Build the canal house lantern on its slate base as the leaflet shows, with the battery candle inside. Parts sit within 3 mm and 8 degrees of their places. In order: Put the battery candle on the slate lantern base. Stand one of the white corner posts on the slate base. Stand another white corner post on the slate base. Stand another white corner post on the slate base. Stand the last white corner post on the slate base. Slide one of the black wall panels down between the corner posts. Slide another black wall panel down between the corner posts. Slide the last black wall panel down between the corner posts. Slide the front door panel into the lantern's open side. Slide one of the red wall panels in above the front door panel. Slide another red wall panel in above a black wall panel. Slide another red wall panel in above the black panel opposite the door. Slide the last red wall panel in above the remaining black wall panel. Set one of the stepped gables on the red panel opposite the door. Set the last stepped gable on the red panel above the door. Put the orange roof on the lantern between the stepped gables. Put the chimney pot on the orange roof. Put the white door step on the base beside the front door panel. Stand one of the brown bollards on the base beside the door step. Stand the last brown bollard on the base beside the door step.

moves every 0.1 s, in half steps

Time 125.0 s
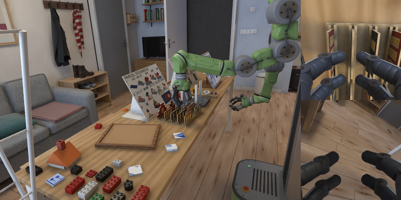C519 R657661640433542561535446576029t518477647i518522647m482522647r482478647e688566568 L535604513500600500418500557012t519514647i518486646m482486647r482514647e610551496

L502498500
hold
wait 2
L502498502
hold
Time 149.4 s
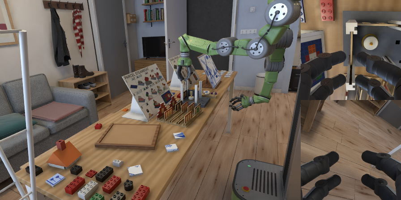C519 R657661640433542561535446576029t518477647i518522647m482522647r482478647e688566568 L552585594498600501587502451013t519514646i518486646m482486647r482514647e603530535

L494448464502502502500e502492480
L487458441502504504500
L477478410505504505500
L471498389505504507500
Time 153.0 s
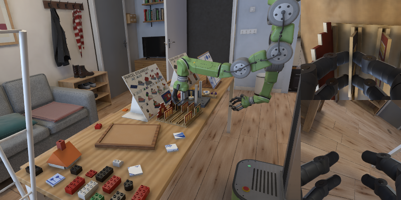C519 R657661640433542561535446576029t518477647i518522647m482522647r482478647e688566569 L536615552486599509581517444000t519508646i518493646m482493646r482508646e611555507

hold
L502496500t500485492i500521488m500524486
L502484500
L500468500
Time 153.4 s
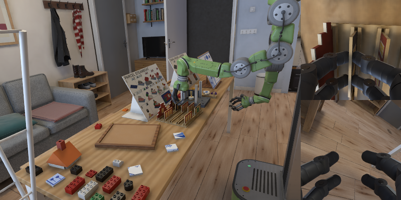C519 R657661640433542561535446576029t518477647i518522647m482522647r482478647e688566569 L536614552486599509581517444000t519507646i518493646m482493646r482507646e611555507

L500452500
L502440500500502500500
L504432500500506500500
L504426502498514500500
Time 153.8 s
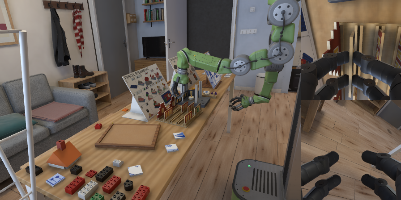C519 R657661640433542561535446576029t518477647i518522647m482522647r482478647e688566569 L536602552486598510580517442000t519507646i518493646m482493646r482507646e611551507

L511412511494538499500
L521398524490562497500
L533398538490580497500
L544410549490588497500
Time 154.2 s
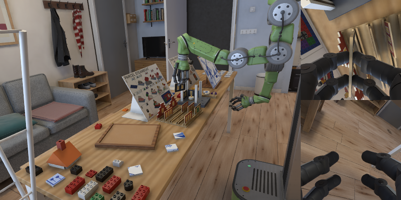C519 R657661640433542561535446576029t518477647i518522647m482522647r482478647e688566569 L540582557490599509551513415000t519507646i518493646m482493646r482507646e608542511

L553424558490592497500
L560442564491592495500
L560468565493586495500e504460534
Re498502496 L555490560497578494500e507468529
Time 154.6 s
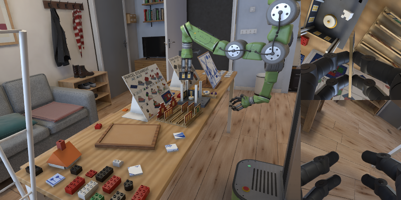C519 R657661640433542561536446576029t518477647i518522647m482522647r482478647e688566569 L552569570498600507487506401000t519507646i518493646m482493646r482507646e608533518

L541516544500562496500e506488519
L527534527500546496500e504512514
L514536513500526498500
L504528504502510500500
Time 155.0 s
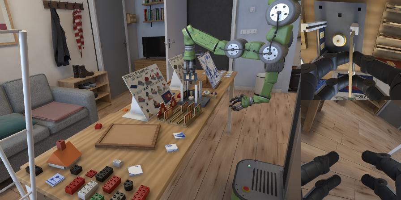C519 R657661640433542561536446576029t518477647i518522647m482522647r482478647e687567568 L559575577502600505453506412000t519507646i518493646m482493646r482507646e610533522

L502516498
L502506496500500500500
hold
Lm500523488
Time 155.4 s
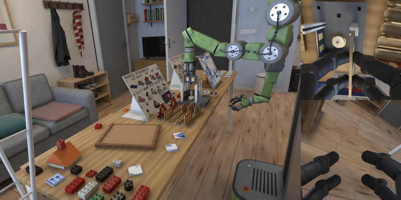C519 R657661640433542561536446576029t518477647i518522647m482522647r482478647e687566568 L559577577503600506452506412000t519507646i518493646m482493646r482507646e610535521

hold
L498500500
L494502503
L492504503
L492506503
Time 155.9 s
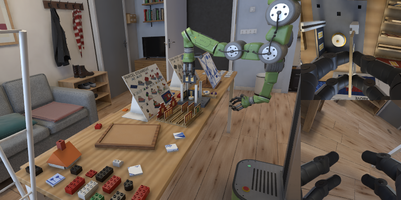C519 R657661640433542561535446576029t518477647i518522647m482522647r482478647e687567568 L557578578503600506452506412000t519507646i518493646m482493646r482507646e609535522

L496504502
L500504500
L502506498
L502508498
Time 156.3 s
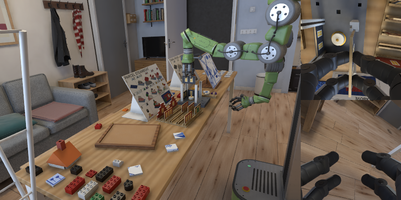C519 R657661640433542561535446576029t518477647i518522647m482522647r482478647e687566568 L557579579503600506452506412000t519507646i518493646m482493646r482507646e608536522

L502510498
L502510498
hold
hold
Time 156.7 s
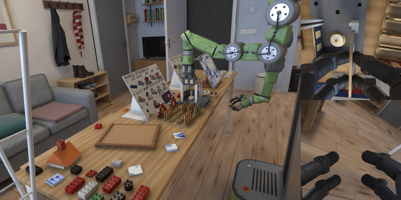C519 R657661640433542561535446576029t518477647i518522647m482522647r482478647e687567568 L557581578503600506452506412000t519507646i518493646m482493646r482507646e608537522

hold
L502514500
L502532498
L502550498
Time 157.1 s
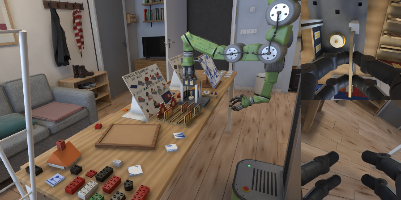C519 R657661640433542561535446576029t518477647i518522647m482522647r482478647e687567568 L557585578503600506452506412000t519507646i518493646m482493646r482507646e609539522

L500564498502500500500
L502572498
L502570498502502500500
L502566498
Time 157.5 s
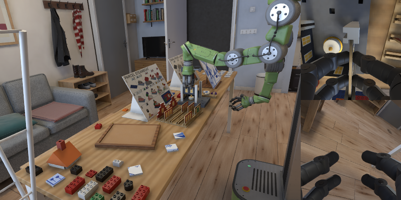C519 R657661640433542561535446576029t518477647i518522647m482522647r482478647e687566568 L557600578503600506452507413000t519507646i518493646m482493646r482507646e609546521

L502560498
L502542500
L502524500
L502512498
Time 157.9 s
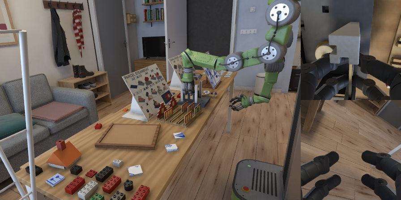C519 R657661640433542561535446576029t518477647i518522647m482522647r482478647e687566568 L557610578503600507451507413000t519507646i518493646m482493646r482507646e610550521

L502506498
hold
hold
Lt500488494i500516492m500518492r500482491
L502500498t500496498i500506497m500506497r500493497
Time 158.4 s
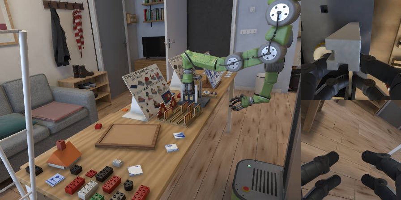C519 R657661640433542561535446576029t518477647i518522647m482522647r482478647e687567568 L557611578503600507452507413000t519507646i518493646m482493647r482507646e610550520

Lt500501500i500499500m500499500r500501500
Lt500501500i500499500r500501500
Lt500502500i500499500m500499500r500502500
Lt500502500i500498500m500498500
Lt500504500i500496500m500496500r500504500
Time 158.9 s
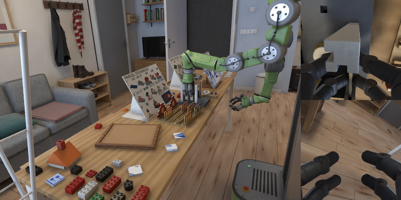C519 R657661640433542561535446576029t518477647i518522647m482522647r482478647e687567568 L557611578503600507452507413003t519510646i518490646m482490647r482510647e610550520

Li500497500
Lm500496500
Lt500501500i500498500r500502500
L502496500
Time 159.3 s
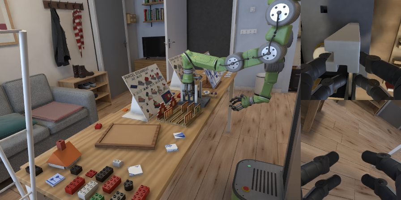C519 R657661640433542561535446576029t518477647i518522647m482522647r482478647e687567568 L557611578503600507452507413010t519513646i518487646m482486647r482513647e610550520

L502484500
L500470498t500501501
L500454498
L502442498
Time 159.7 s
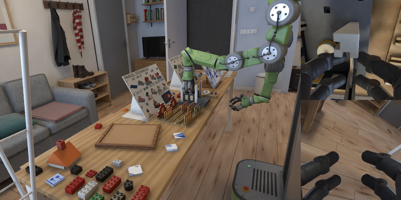C519 R657661640433542561535446576029t518477647i518522647m482522647r482478647e687567568 L557605578503600507452507413012t519514647i518486646m482486647r482514647e610548520

L502438500
L502438500
L502436500500500498500
L502436498500498498500
